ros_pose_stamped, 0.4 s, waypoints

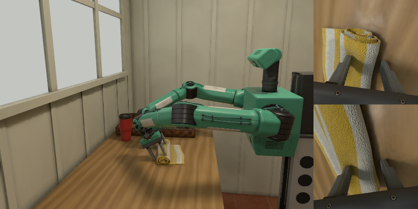R 630 -86 32, -43 -2 -90, 90 4 -43, 54. L 608 78 31, -43 -1 -90, 90 5 -43, 54. Base. Camera 400 1331 585, 17 -96 -21, -99 -17 -1
right_pose: {position: {x: 0.6303, y: -0.0858, z: 0.0322}, orientation: {x: -0.674, y: -0.704, z: 0.162, w: 0.153}}
right_gripper: {position: 0.0540}
left_pose: {position: {x: 0.6085, y: 0.0781, z: 0.0311}, orientation: {x: -0.671, y: -0.708, z: 0.159, w: 0.156}}
left_gripper: {position: 0.0539}
base: {forward: 0.0000, left: 0.0000, turn_left: 0.000}

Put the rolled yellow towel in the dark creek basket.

right_pose: {position: {x: 0.6298, y: -0.0860, z: 0.0272}, orientation: {x: -0.674, y: -0.704, z: 0.162, w: 0.153}}
right_gripper: {position: 0.0539}
left_pose: {position: {x: 0.6079, y: 0.0777, z: 0.0271}, orientation: {x: -0.671, y: -0.708, z: 0.158, w: 0.156}}
